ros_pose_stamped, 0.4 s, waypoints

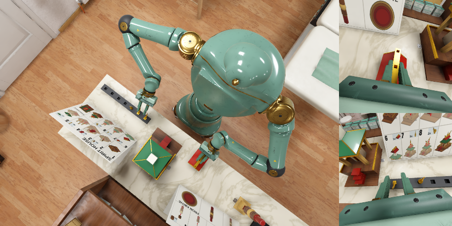R 391 -293 1001, 73 11 -67, 16 -99 1, 30. L 409 154 919, 77 -2 -63, -2 -100 0, 16. Base. Camera 449 -44 2166, -12 -10 -99, -61 79 0
right_pose: {position: {x: 0.3914, y: -0.2934, z: 1.0007}, orientation: {x: -0.911, y: -0.074, z: -0.406, w: 0.027}}
right_gripper: {position: 0.0300}
left_pose: {position: {x: 0.4092, y: 0.1538, z: 0.9190}, orientation: {x: 0.904, y: -0.008, z: 0.428, w: 0.006}}
left_gripper: {position: 0.0156}
base: {forward: 0.0000, left: 0.0000, turn_left: 0.000}

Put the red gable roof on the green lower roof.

right_pose: {position: {x: 0.3912, y: -0.2935, z: 1.0009}, orientation: {x: -0.911, y: -0.074, z: -0.405, w: 0.027}}
left_pose: {position: {x: 0.4521, y: 0.0894, z: 1.0462}, orientation: {x: 0.904, y: -0.005, z: 0.427, w: 0.004}}
left_gripper: {position: 0.0000}
base: {forward: 0.0000, left: 0.0001, turn_left: 0.000}
